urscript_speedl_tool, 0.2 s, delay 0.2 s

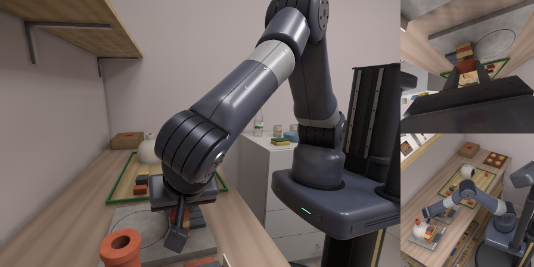R -46 241 359, -16 78 60, -97 0 -24, 39. Base. Camera 335, 0 22 98, 100 1 0

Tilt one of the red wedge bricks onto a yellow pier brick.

speedl(in_tool([-0.003, -0.001, 0.003, 0.00, 0.00, 0.00]), a=5)
rq_move(178)
set_base([0.000, 0.000, 0.00])
